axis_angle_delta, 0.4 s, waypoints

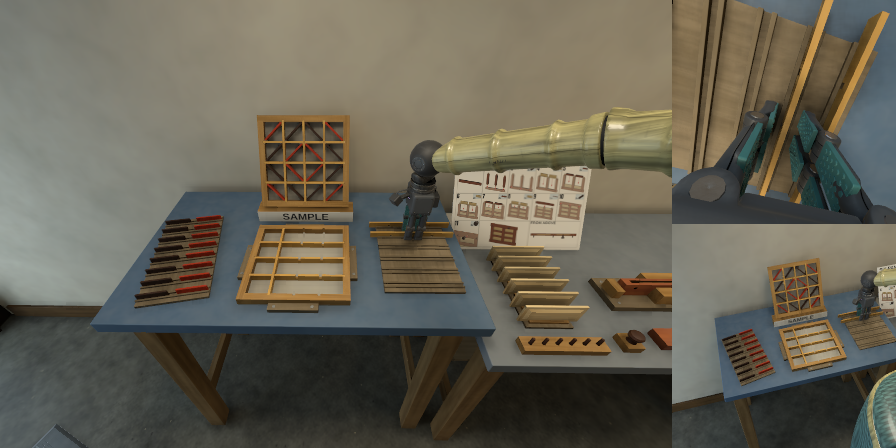R 843 -118 34, 0 0 -100, 99 13 0, 26. Base. Camera 173 11 604, 76 11 -64, 14 -99 0

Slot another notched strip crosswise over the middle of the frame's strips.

position: 0.0 0.0 0.0; rotation: 0.94 0.30 0.15 0.1; gripper: 0.1
base: 0.0 0.0 0.0
